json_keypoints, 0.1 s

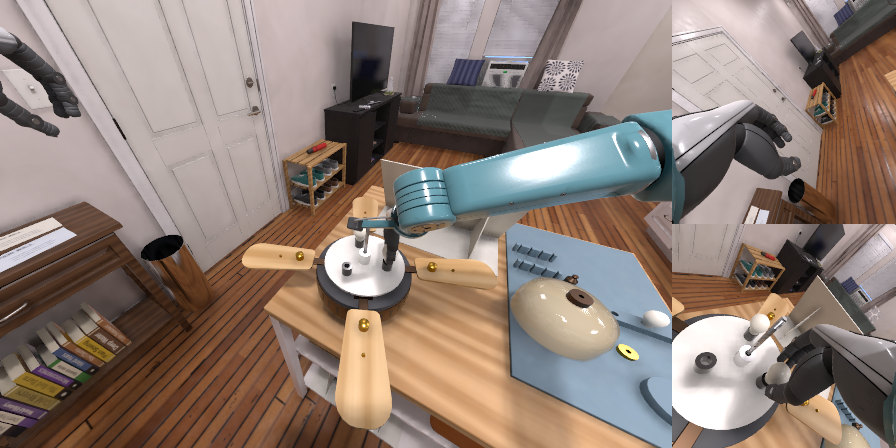R 518 -118 193, 0 0 -100, 98 -22 0, 37, tips 15 21 125, 22 73 126, 4 72 126. L 507 388 466, 34 1 -94, -94 -5 -34, 26, tips 15 -26 124, 21 -68 125, 5 -68 125. Base. Head 0 39. Camera 173 0 546, 78 0 -63, 0 -100 0
{"right": {"points": [517.8, -118.4, 312.8, 490.1, -112.2, 192.8, 545.7, -124.6, 192.8], "thumb": [15.2, 20.7, 124.5], "index": [21.6, 73.1, 125.6], "middle": [4.2, 72.3, 125.8]}, "left": {"points": [465.6, 387.0, 578.7, 485.0, 387.2, 458.1, 528.6, 389.4, 474.0], "thumb": [15.1, -26.3, 124.2], "index": [21.4, -67.6, 125.0], "middle": [4.6, -67.9, 125.3]}, "base": [0.0, 0.0, 0.000], "head": [0.000, 0.681]}

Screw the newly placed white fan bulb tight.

{"right": {"points": [518.8, -120.2, 312.7, 490.0, -126.6, 193.0, 545.2, -112.2, 192.5], "thumb": [15.3, 20.8, 124.5], "index": [21.5, 72.5, 126.0], "middle": [4.2, 72.5, 125.8]}, "left": {"points": [465.7, 386.9, 578.9, 485.2, 387.1, 458.2, 528.5, 389.4, 474.1], "thumb": [14.9, -26.1, 124.2], "index": [21.4, -68.2, 125.0], "middle": [4.5, -67.4, 125.2]}, "head": [-0.001, 0.682]}
